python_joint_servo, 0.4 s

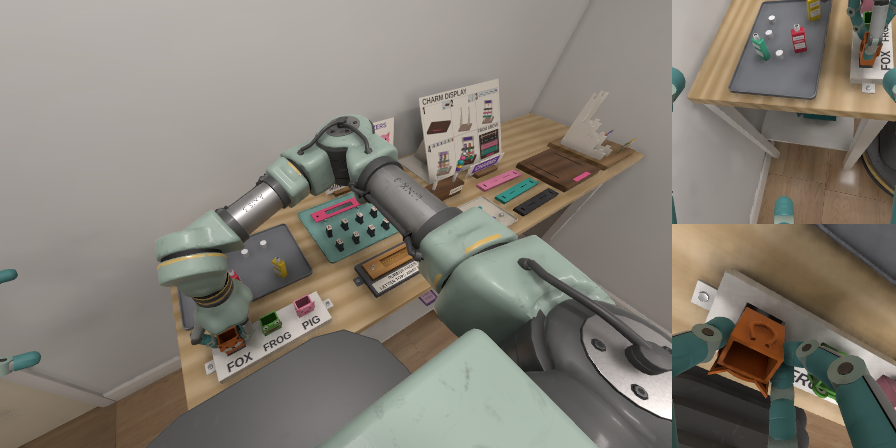R joints 91 10 -103 114 -122 92 -13, 367 21 67, -1 0 -100, -1 -100 0, 23, tips 0 -47 146, 6 1 147, -5 2 147. L joints 37 75 -29 111 -79 72 -143, 450 284 213, 28 -77 -57, -86 -47 21, 142, tips 0 82 147, 71 -41 147, -71 -41 147. Torso joints 344. Base. Camera 95 -39 580, 60 -36 -72, -51 -86 0
right.servo_j([1.585, 0.174, -1.804, 1.994, -2.131, 1.613, -0.219])
right.gripper.move(0.023)
right.move_thumb(0.000, -0.047, 0.146)
right.move_index(0.006, 0.001, 0.147)
right.move_middle(-0.005, 0.002, 0.147)
left.servo_j([0.640, 1.315, -0.513, 1.936, -1.386, 1.254, -2.504])
left.gripper.move(0.142)
left.move_thumb(0.000, 0.082, 0.147)
left.move_index(0.071, -0.041, 0.147)
left.move_middle(-0.071, -0.041, 0.147)
torso.move(0.344)
base.move(0.000, 0.000, 0.000)

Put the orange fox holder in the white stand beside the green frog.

right.servo_j([1.567, 0.173, -1.816, 1.982, -2.143, 1.600, -0.220])
right.gripper.move(0.025)
right.move_thumb(0.000, -0.035, 0.144)
right.move_index(-0.011, -0.006, 0.136)
right.move_middle(0.011, -0.006, 0.137)
